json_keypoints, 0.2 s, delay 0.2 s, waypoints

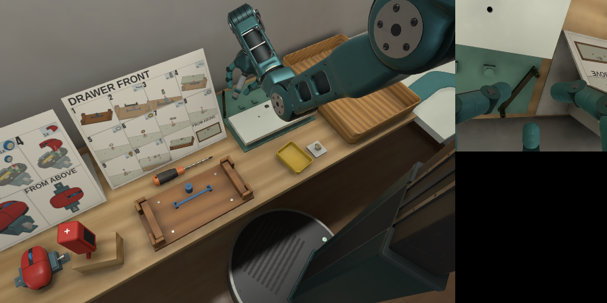R 443 -202 123, 16 27 -95, 65 70 31, 45, tips 0 -31 153, 27 15 153, -27 15 153. Base. Camera 103 384 831, 28 -45 -85, -82 -57 3
{"arm": {"points": [423.9, -234.3, 237.5, 422.0, -225.1, 113.5, 464.4, -179.4, 133.5], "thumb": [0.0, -31.4, 152.5], "index": [26.7, 15.4, 152.7], "middle": [-26.8, 15.4, 152.7]}, "base": [0.0, 0.0, 0.000]}

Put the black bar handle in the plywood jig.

{"arm": {"points": [423.5, -233.4, 205.4, 421.8, -225.2, 81.3, 464.4, -179.2, 101.2], "index": [26.9, 15.7, 152.8], "middle": [-26.9, 15.7, 152.8]}, "base": [1.0, 0.0, 0.000]}
